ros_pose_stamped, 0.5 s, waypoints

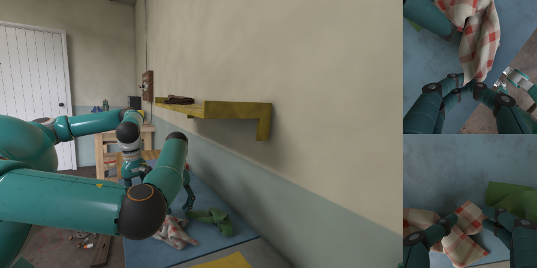R 531 -140 47, 2 -1 -100, 99 -15 2, 38, tips 0 -28 146, 12 27 146, -12 27 146. L 416 -78 76, 14 -1 -99, -88 -46 -12, 0, tips 0 2 145, 12 -8 148, -12 -3 146. Base. Camera 335 -725 427, 42 89 -18, 91 -42 4
right_pose: {position: {x: 0.5305, y: -0.1404, z: 0.0471}, orientation: {x: 0.759, y: 0.651, z: 0.007, w: 0.011}}
right_gripper: {position: 0.0379}
right_thumb: {thumb_x: 0.0000, thumb_y: -0.0279, thumb_z: 0.1456}
right_index: {index_x: 0.0115, index_y: 0.0271, index_z: 0.1462}
right_middle: {middle_x: -0.0115, middle_y: 0.0271, middle_z: 0.1462}
left_pose: {position: {x: 0.4157, y: -0.0783, z: 0.0765}, orientation: {x: -0.851, y: 0.521, z: -0.060, w: 0.032}}
left_gripper: {position: 0.0000}
left_thumb: {thumb_x: 0.0000, thumb_y: 0.0024, thumb_z: 0.1454}
left_index: {index_x: 0.0115, index_y: -0.0079, index_z: 0.1478}
left_middle: {middle_x: -0.0115, middle_y: -0.0030, middle_z: 0.1457}
base: {forward: 0.0000, left: 0.0000, turn_left: 0.000}

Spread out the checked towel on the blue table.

right_pose: {position: {x: 0.5283, y: -0.1525, z: 0.0095}, orientation: {x: 0.769, y: 0.640, z: 0.003, w: 0.007}}
right_gripper: {position: 0.0384}
right_thumb: {thumb_x: 0.0000, thumb_y: -0.0282, thumb_z: 0.1451}
right_index: {index_x: 0.0115, index_y: 0.0266, index_z: 0.1461}
right_middle: {middle_x: -0.0115, middle_y: 0.0266, middle_z: 0.1461}
left_pose: {position: {x: 0.4157, y: -0.0784, z: 0.0764}, orientation: {x: -0.851, y: 0.521, z: -0.060, w: 0.032}}
left_thumb: {thumb_x: 0.0000, thumb_y: -0.0120, thumb_z: 0.1379}
left_index: {index_x: 0.0115, index_y: 0.0061, index_z: 0.1412}
left_middle: {middle_x: -0.0115, middle_y: 0.0044, middle_z: 0.1424}
